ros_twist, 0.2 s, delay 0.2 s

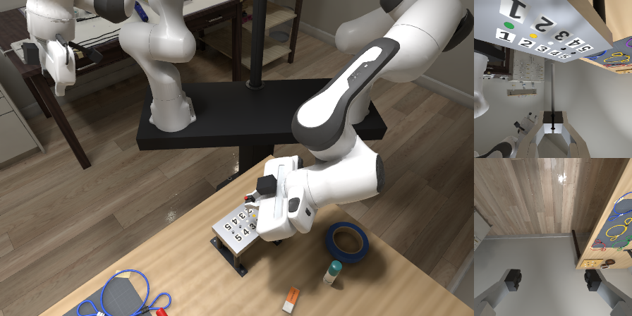R 370 -560 382, 21 -31 -93, 82 57 0, 80. L 624 -106 209, -19 -82 -54, 97 -23 0, 2. Camera 1020 -168 799, -67 5 -74, 7 100 0

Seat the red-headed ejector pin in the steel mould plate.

right_twist: {linear: {x: 0.000, y: 0.000, z: 0.000}, angular: {x: 0.00, y: 0.00, z: 0.00}}
right_gripper: {position: 0.080}
left_twist: {linear: {x: 0.008, y: -0.007, z: -0.046}, angular: {x: -0.04, y: 0.01, z: -0.12}}
left_gripper: {position: 0.000}
